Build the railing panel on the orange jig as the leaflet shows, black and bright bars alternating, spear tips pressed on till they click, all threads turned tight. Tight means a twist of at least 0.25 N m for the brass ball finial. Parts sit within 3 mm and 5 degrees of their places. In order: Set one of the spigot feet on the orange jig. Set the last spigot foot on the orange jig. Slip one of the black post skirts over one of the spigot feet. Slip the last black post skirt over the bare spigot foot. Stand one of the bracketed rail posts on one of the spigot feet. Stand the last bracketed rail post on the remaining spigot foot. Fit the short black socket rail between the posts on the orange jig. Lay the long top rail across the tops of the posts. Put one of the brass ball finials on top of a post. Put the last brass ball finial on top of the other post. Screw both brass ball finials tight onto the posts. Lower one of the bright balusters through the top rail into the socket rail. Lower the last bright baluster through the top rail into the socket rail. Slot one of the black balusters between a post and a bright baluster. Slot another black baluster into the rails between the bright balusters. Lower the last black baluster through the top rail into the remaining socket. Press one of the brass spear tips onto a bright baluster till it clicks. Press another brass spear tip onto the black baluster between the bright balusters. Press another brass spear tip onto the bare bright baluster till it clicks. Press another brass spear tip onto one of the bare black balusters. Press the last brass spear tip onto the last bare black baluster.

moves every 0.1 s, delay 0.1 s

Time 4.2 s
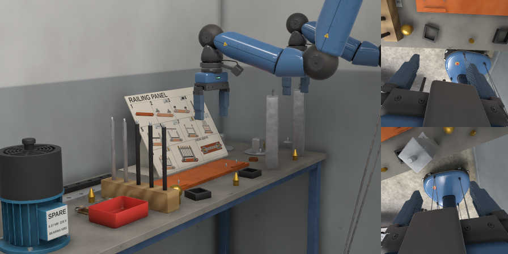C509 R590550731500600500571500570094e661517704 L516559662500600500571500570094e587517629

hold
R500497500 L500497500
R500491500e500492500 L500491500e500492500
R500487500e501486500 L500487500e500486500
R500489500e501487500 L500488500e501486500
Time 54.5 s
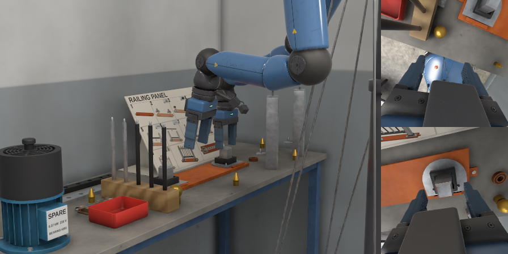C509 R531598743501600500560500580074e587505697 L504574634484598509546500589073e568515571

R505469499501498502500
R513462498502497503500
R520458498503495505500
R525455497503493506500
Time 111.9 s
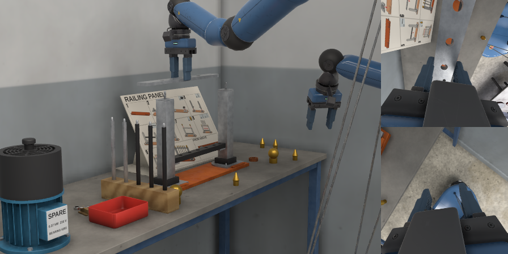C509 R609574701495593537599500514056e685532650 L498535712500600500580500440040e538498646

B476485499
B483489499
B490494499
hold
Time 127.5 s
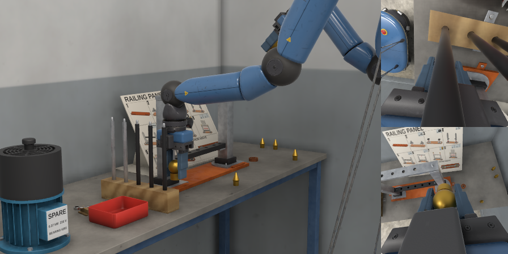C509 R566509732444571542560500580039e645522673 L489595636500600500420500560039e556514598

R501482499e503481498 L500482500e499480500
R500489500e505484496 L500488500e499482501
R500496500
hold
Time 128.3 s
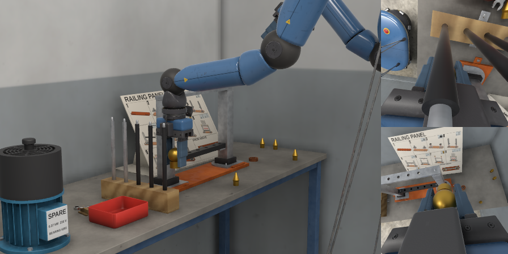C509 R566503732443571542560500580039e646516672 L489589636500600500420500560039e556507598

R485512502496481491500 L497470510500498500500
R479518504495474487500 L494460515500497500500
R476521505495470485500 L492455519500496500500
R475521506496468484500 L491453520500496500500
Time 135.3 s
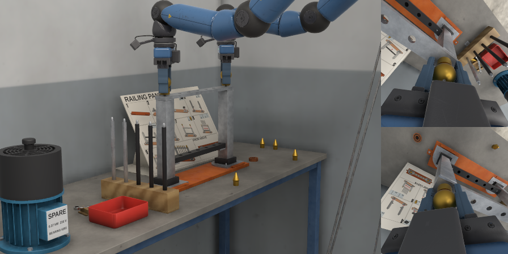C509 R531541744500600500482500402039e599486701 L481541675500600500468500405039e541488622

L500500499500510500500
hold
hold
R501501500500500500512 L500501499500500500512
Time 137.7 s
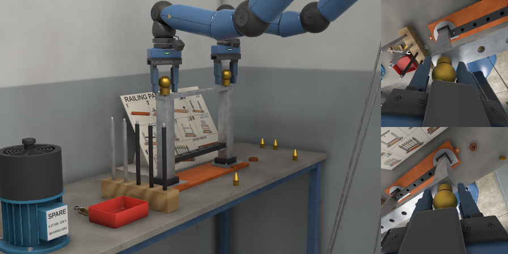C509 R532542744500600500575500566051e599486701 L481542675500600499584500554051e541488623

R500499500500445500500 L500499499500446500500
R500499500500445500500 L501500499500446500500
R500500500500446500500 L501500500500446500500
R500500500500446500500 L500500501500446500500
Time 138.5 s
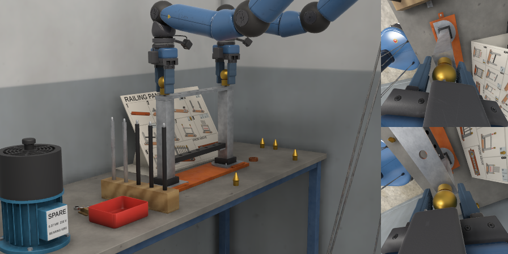C509 R532542744500600500427500568051e599486701 L481542675501600500438500578051e541488622

R500500500500445500500 L501500499500446501500
R500499500500445500500 L501500500501446500500
R500499500500446500500 L500500500501446500500
R500500500500446500460 L500500499500446500460
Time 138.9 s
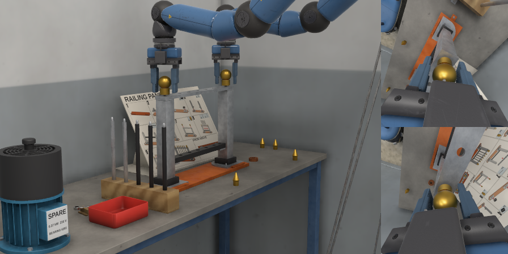C509 R532542744500600500400500491051e599486701 L481542675500600501400500507051e541489622

R500500500500446500460 L500500499500445500460
R500499500500449501460 L500500500500449500460
R500499500500469501460 L501500500500469500500
R501500500500493500490 L501499500500494500460
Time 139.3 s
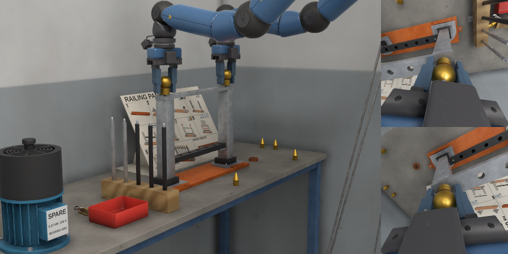C509 R531542744500600500428500430039e599486701 L481542675499600500419500442039e541489622

R501500499500521500490 L500499500500522500500
R501500499500544500490 L500499500500544500500
R500500499500553500500 L500499500500553500500
R500500500500555500500 L500499500500554500500
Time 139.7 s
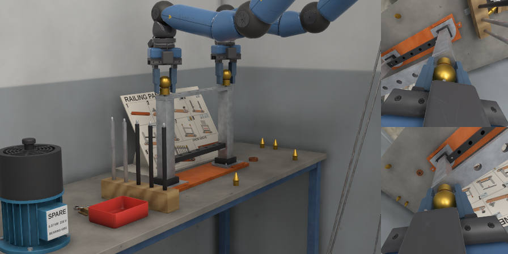C509 R531542744500600500403500477039e599486701 L481542675500600501400500493039e541489622

R501500499500555500500 L501499500500554500500
R501500499500554500500 L501499500500554500500
R500500500500554500500 L501499500500554500500
R500500500500555500500 L501499500500555500500
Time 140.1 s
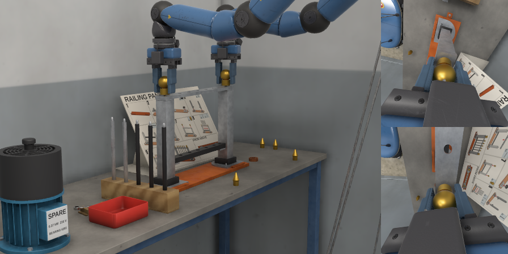C509 R531542744500600500418500557039e599486701 L481542675500600501427500569039e541488622

R501499499500554500500 L501499500500555500500
R501499500500554500500 L501499500500554500500
R500499500500555500500 L501499499500554500500
R500499500500555500500 L501499499500555500500
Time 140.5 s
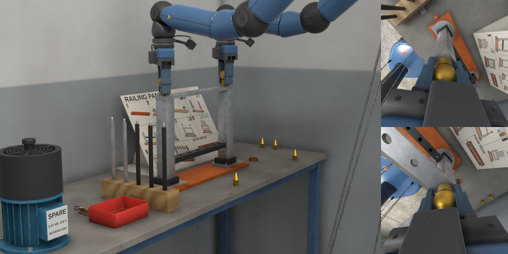C509 R531542744500600500487500599039e599486701 L481542675501600500502500600039e541488622

R501499499500554500500 L501499499500555500500
R501499500500554500500 L501499499500554500500
R501499500500554500500 L501499499500554500500
R501499500500555500500 L501499499500555500500
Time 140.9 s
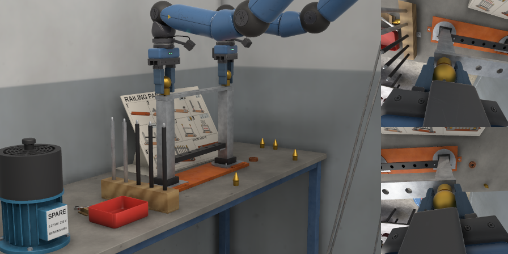C509 R531542744500600500565500576039e599486701 L481542675501600500576500565039e541488623

R501499500500555500500 L501499499500555500500
R501499500500554500500 L500499499500554500500
R501499500500554500500 L500499498500554500500
R501499500500555500500 L500499498500554500500
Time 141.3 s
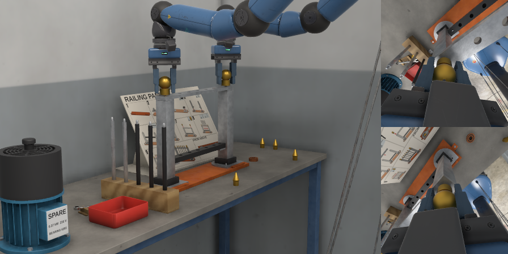C509 R531542744500600500600500503039e599486701 L481542675500600499599500487039e541488623

R501499500500555500500 L500499498500554500500
R501499500500554500500 L500498498500555500500
R501499500500554500500 L500498499500554500500
R501499500500555500500 L500498499500554500500
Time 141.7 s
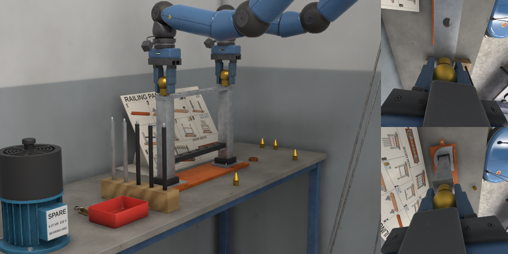C509 R531542744500600500569500428039e599486701 L481542675500600499558499418039e541488623

R501499499500555500500 L500498499500555500500
R501499499500554500500 L500498499500554500500
R501499499500554500500 L500498499500554500500
R501499499500551500500 L500498499500551500500
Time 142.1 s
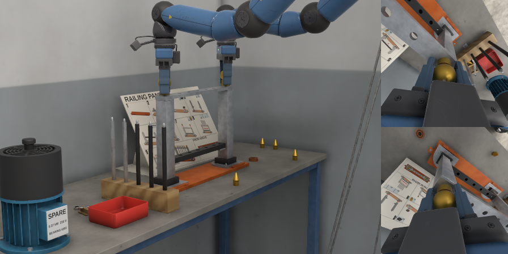C509 R531542744500600500503500400039e599486700 L481542675499600500488500401039e541489622

R501499499500531500500 L500498499500531500500
R501499499500510500500 L500498499500511500500
R501499500500502500500
hold
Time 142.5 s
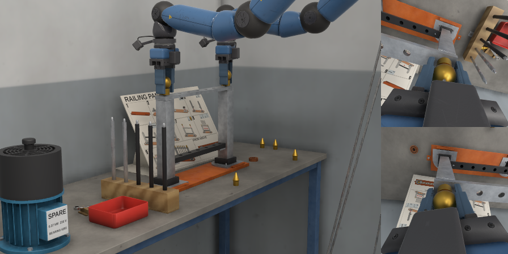C509 R531542744500600500465500406039e599486701 L481542675499600500451500413039e541489622

hold
R501499499500500500512 L500498499500499500512
hold
hold
hold
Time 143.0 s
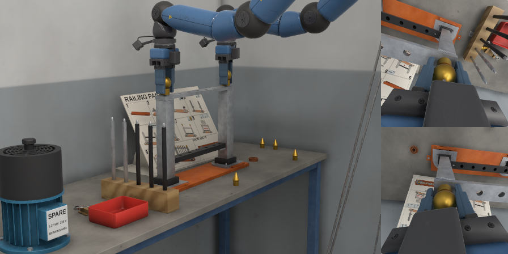C509 R532542744500600500465500406047e599486700 L481542675499600500451500413039e541489622

R500499500
hold
R500499500500496500500 L501501500500496500500
R500500500500478500500 L501500501500478500500
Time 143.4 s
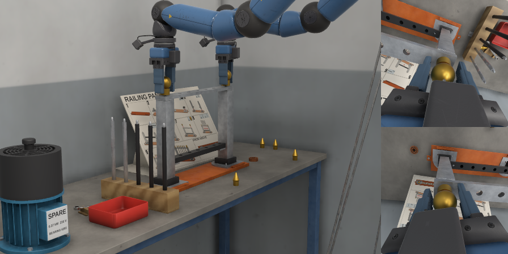C509 R532542744500600500466500406051e599486701 L481542675499600500452500412051e541489622

R500500500500459500500 L501500500500459500500
R500499500500451500500 L500500500500451500500
R500499499500450500500 L500500499500450500500
R500499499500449500500 L500499499500450500500
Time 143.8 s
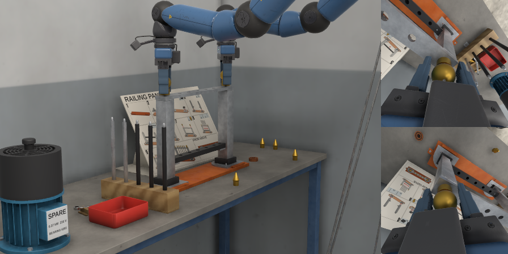C509 R531542744500600500526500404051e599486701 L481542675499600500512500401051e541488622

R500500500500449500500 L500499500500449500500
R501500500500450500500 L500499500500449500500
R501500500500450500500 L501499500500450500500
R500499500500449500500 L501499500500449500500
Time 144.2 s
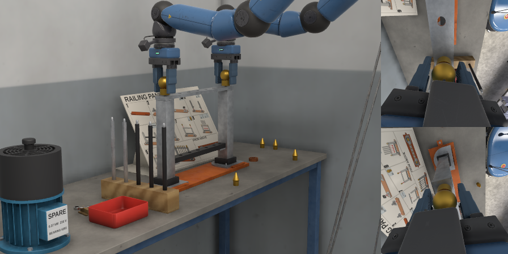C509 R532542744500600500586500450051e599486700 L481542675500600499578500437051e541488623

R500499500500449500500 L500500500500449500500
R500500500500449500500 L500500500500450500500
R500500499500450500500 L500499500500450500500
R500499499500450500500 L500499500500449500500
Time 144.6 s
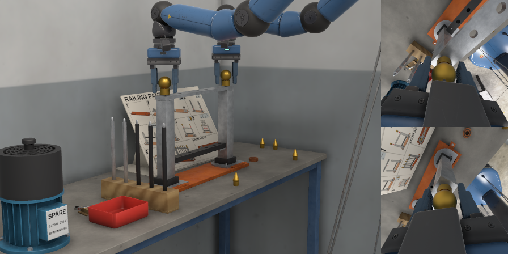C509 R531542744500600500597500526051e599486701 L481542675500600499599500510051e541488623

R501499500500449500500 L500500500500449500500
R501500500500449500500 L501500500500449500500
R500500500500450500500 L501499500500450500500
R500500500500449500500 L500499500500450500500
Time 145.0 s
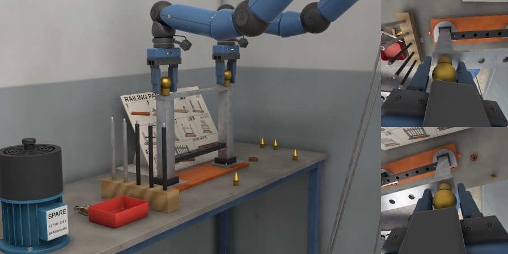C509 R532542744500600500551500586051e599486701 L481542675501600499563500577051e541488623

R500499500500449500500 L500500500500449500500
R500499500500449500500 L500500500500449500500
R500499500501450500500 L500500500500450500500
R501500500501450500500 L500499500500449500500
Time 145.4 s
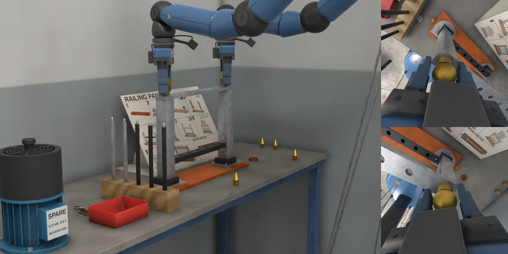C509 R531542744500600500475500597051e599486701 L481542675501600500491500600051e540488623

R501500499500449500500 L501499499500449501500
R500499499500449500500 L501500499500450501500
R500499500500449500500 L500500500500449500500
R500500500500449500500 L500500500501449500500
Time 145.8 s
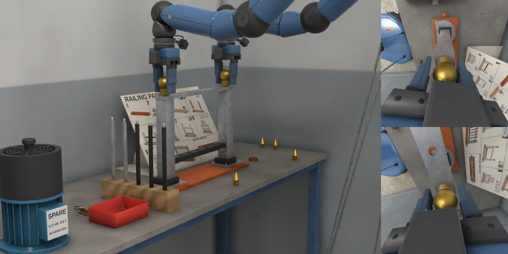C509 R532542743500600500414500552051e599486701 L481542675500600500423500564051e541488622

R500500500500450500500 L500499500501449500500
R500500500500450500500 L500500500500449500500
R500499500500449500460 L500500500500450500460
R500499500500449500460 L501500500500450500460
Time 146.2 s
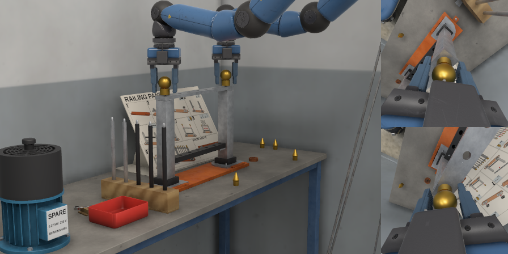C509 R531542744500600500403500477051e599486701 L481542675500600501400500491051e541489622

R501499500500453500460 L501499499500453500460
R501500500500471500500 L501499499500471500500
R500500500500494500460 L500500500500494500460
R500500500500522500500 L500500500500521500500
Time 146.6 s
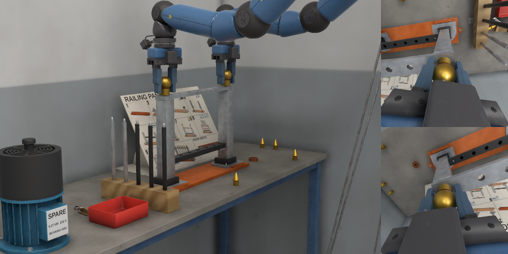C509 R531542744500600500429500430039e599486701 L481542675499600500419500442039e541489622

R500500500500544500500 L500500500500544500500
R500500500500552500500 L500500500500553500500
R500500500501554500500 L500500500500554500500
R501500500501555500500 L501500500500554500500
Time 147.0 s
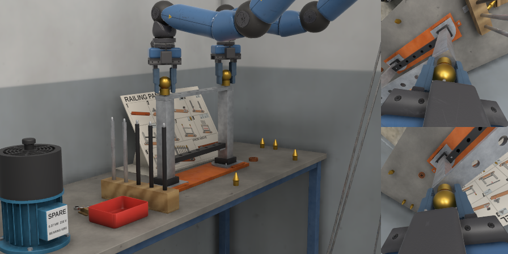C509 R531542744500600500401500487039e599486701 L481542675500600501400500502039e541489622

R501500500500555500500 L501500500500555500500
R500500500500554500500 L501500500500555500500
R500500499500554500500 L501499500500554500500
R501500499500555500500 L501499500500554500500
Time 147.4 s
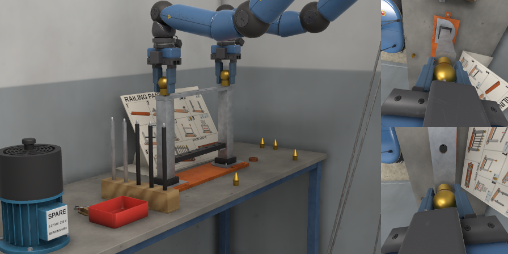C509 R531542744500600500424500565039e599486701 L481542675500600501435500576039e541488622

R501500500500555500500 L501499500500555500500
R501500500500554500500 L501499499500555500500
R501500500500554500500 L501499499500554500500
R501500500500555500500 L501499499500554500500
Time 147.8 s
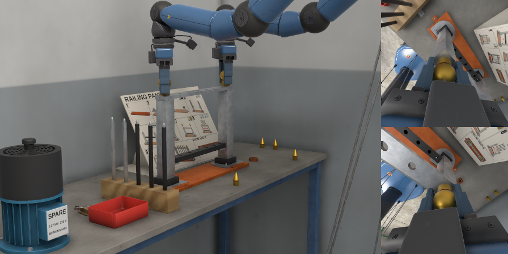C509 R531542744500600500497500600039e599486701 L481542675501600500512500599039e541488622

R501500500500555500500 L501499499500555500500
R501499500500554500500 L501499499500555500500
R501499500500554500500 L501499499500554500500
R501499500500555500500 L501499499500554500500
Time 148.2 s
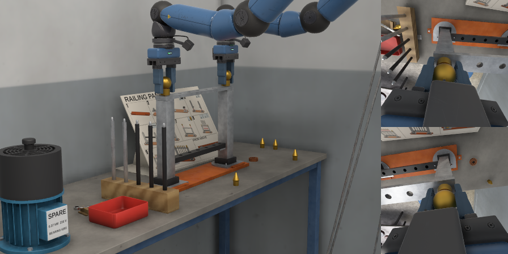C509 R531542744500600500572500569039e599486701 L481542675501600500582500557039e541488623

R501499499500555500500 L500499499500554500500
R501499499500554500500 L500499498500554500500
R501499500500554500500 L500499498500555500500
R501499500500554500500 L500499498500554500500
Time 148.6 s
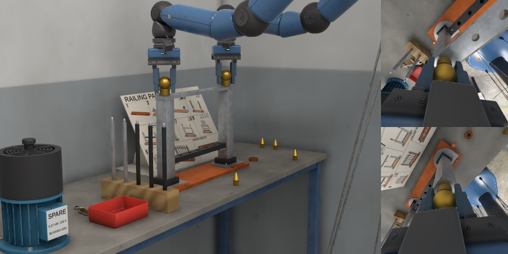C509 R531542744500600500600500493039e599486700 L481542675500600499598500478039e541488623

R501499499500555500500 L500499498500554500500
R501499499500555500500 L500499498500555500500
R501499500500554500500 L500499499500554500500
R501499500500554500500 L500499499500554500500
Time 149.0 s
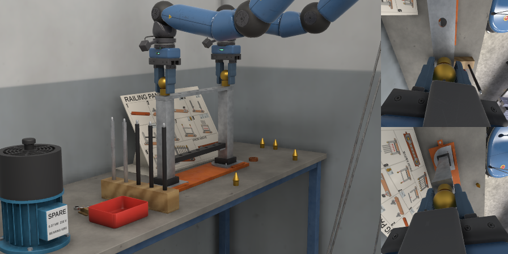C509 R531542744500600500562500421039e599486700 L481542675500600499549500413039e541488623

R500499499500554500500 L500499499500554500500
R500499499500555500500 L500499499500555500500
R501499499500551500500 L500499499500551500500
R501499499500531500500 L500499499500531500500
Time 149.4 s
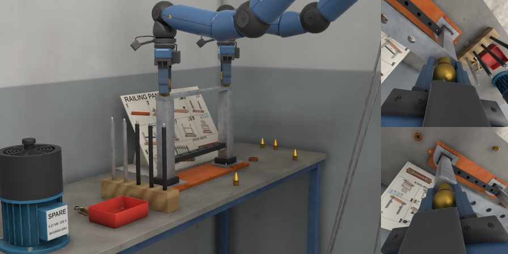C509 R531542744500600500493500400039e599486700 L481542675499600500478500402039e541489622

R500499499500511500500 L500499499500511500500
hold
hold
hold
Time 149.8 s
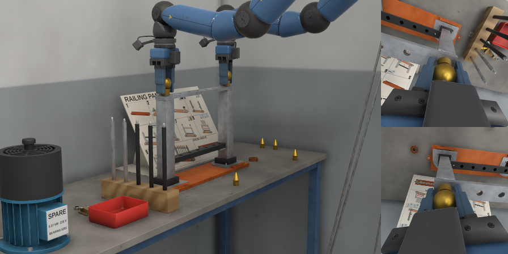C509 R531542744500600500466500406039e599486700 L481542675499600500452500412039e541489622

hold
R501498499
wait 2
R501498499500499500512 L500499499500499500512
hold
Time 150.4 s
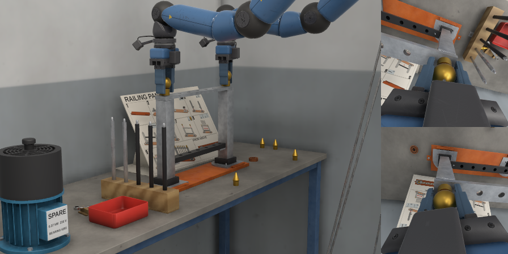C509 R532542744500600500466500406039e599487700 L481542675499600500452500412039e541489622

R501498499500500500500 L500499499500500500500
hold
hold
L500499500
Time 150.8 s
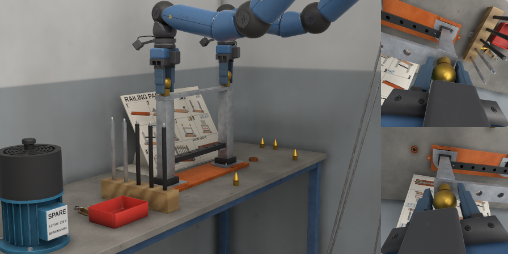C509 R532541743500600500466500406051e599487700 L481542675499600500452500412051e541489622

R500500500500496500500 L500499500500496500500
R500500500500477500500 L501500500500477500500
R500499500500457500500 L501500500500457500500
R500499499500448500500 L501500500500448500500
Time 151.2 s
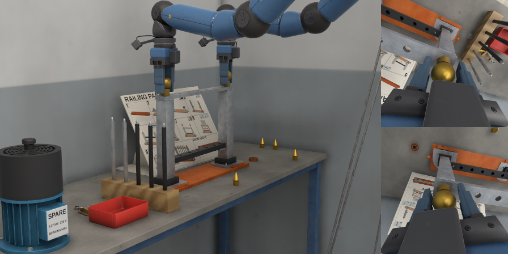C509 R532542743500600500490500400051e599487700 L481542675499600500475500403051e541489622

R500499499500446500500 L500499500500446500500
R500500500500445500500 L500499500500445500500
R500500500500445500500 L500500500500445500500
R500500500500446500500 L500500500500446500500
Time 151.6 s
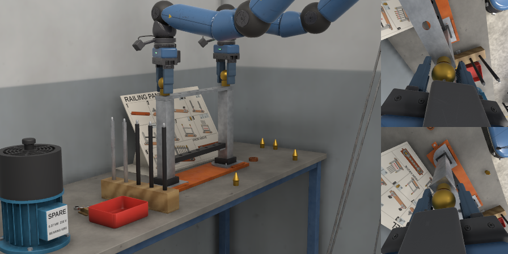C509 R532541743500600500559500419051e599487700 L481542675500600499546500411051e541488623

R501500500500446500500 L500499500500446500500
R501499500500445500500 L501499500500445500500
R500499500500446500500 L501499500500446500500
R500499500500446500500 L500500500500446500500
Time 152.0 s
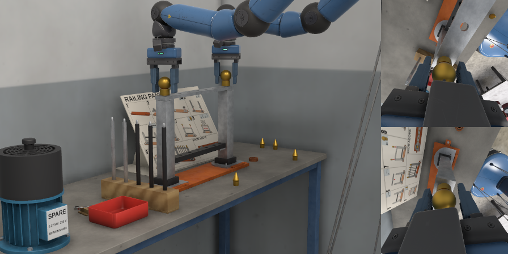C509 R532541743500600500600500500051e599487700 L481542675500600499599500485051e541488623

R500500499500445500500 L500500499500446500500
R500500499500445500500 L500499499500445500500
R500500500500446500500 L500499500500445500500
R501499500500446500500 L500499500500446500500
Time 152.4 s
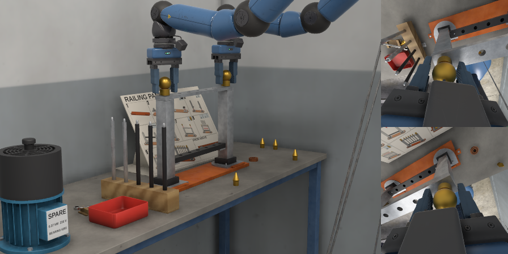C509 R532541743500600500567501574051e599486700 L481542675501600499578500563051e540488623

R501499500500446500500 L501500500500446500500
R500500500501446500500 L501500500500446500500
R500500500501446500500 L500500500500446500500
R500499499500446500500 L500500500500446500500
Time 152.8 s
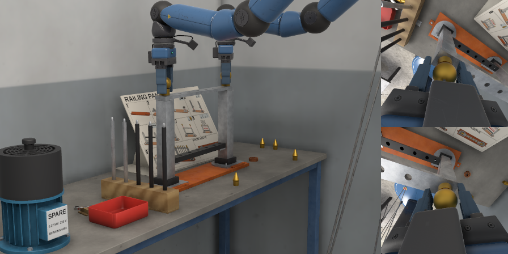C509 R532541743500600500490500600051e599487700 L481542675501600500506500600051e540488622

R500499500500445500500 L500499500500446500500
R500500500500445500500 L500499500500446501500
R501500500500446500500 L500500500500445501500
R501499500500446500500 L501500500501445500500
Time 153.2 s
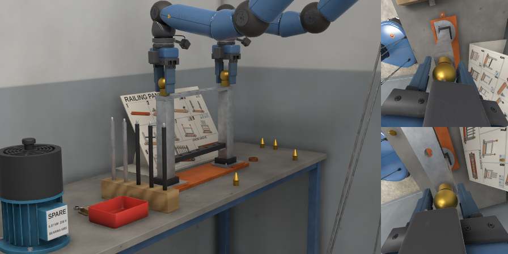C509 R532541743500600500420500559051e599486700 L481542675500600500430500571051e541488622

R500499500500446500500 L501499500501446500500
R500500500500446500500 L500500500500446500500
R500500499500445500460 L500500500500446500460
R500500500500445500460 L500500499500446500460
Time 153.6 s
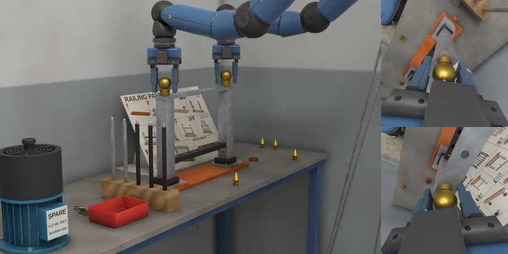C509 R532541743500600500402500480051e599486701 L481542675500600501400500495051e541489622

R500499500500450500460 L501500499500450500460
R500499500500469500500 L501500500500469500460
R500500499500493500460 L500499500500493500490
R500500499500522501490 L500499500500521500490
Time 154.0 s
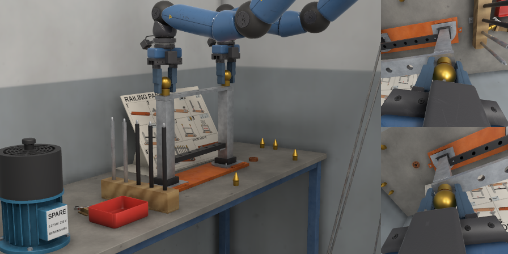C509 R532541743500600500429500430039e599486701 L481542675499600500419499442039e541489622

R500500499500544500490 L500499500500544500490
R500500500500553500490 L500499500500553500500
R501500500500554500500 L500499500500554500500
R501500500500554500500 L501499500500554500500
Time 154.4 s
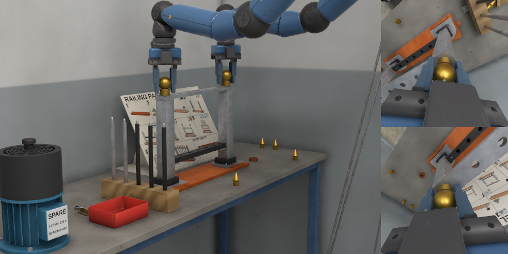C509 R531541743500600500401500487039e599486701 L481542675500600501400500502039e541489622

R501500500500555500500 L501499500500555500500
R501500500500555500500 L501499500500555500500
R501500499500555500500 L501499499500554500500
R501500499500554500500 L501499499500554500500
